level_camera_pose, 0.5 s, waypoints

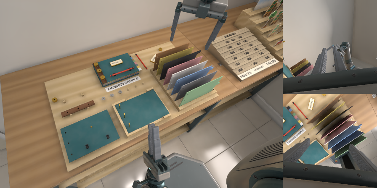R 213 392 500, 1 100 0, 95 -1 -30, 128. L 76 537 194, -10 -67 74, 33 -72 -61, 20. Base. Camera 695, 5 84 53, 100 -6 0
R553598375501600500595499470128 L519634298490433574533428439020 B500500500

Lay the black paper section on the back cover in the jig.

R546615379500600500557500418128 L521635298491432573533429438020
